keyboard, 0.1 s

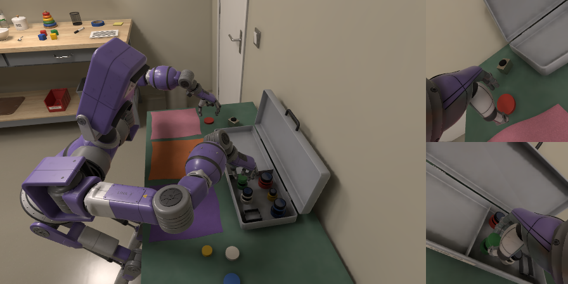R 115 750 692, 0 100 0, 100 0 8, 30, tips 18 24 124, 23 70 126, 6 68 125, -10 43 55. L -22 762 1149, -1 100 -1, -99 -1 -17, 68, tips 15 -5 125, 23 -88 125, 7 -88 125, -10 -40 66. Base. Camera 1613, 0 64 77, 100 0 0

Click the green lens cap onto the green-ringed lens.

R> f1 x15
